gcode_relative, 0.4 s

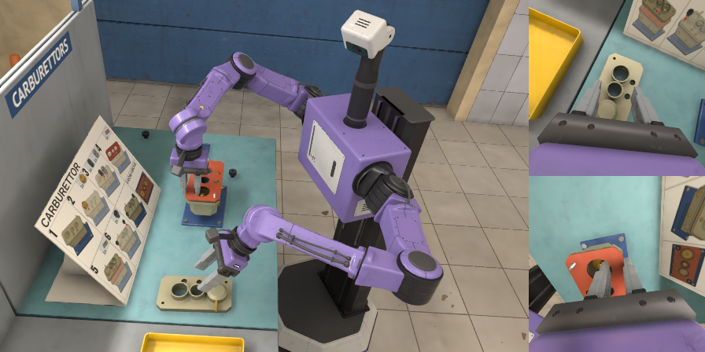R 540 -8 115, -1 1 -100, 93 -38 -1, 26. L 576 265 80, 63 -9 -77, -14 -99 0, 54. Base. Camera 737 890 929, -33 -70 -64, -93 36 8

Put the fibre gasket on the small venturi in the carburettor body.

T1 G91 G1 X0.5 Y0.2 Z-6.7 A0.0 B0.0 C0.0 S16.0
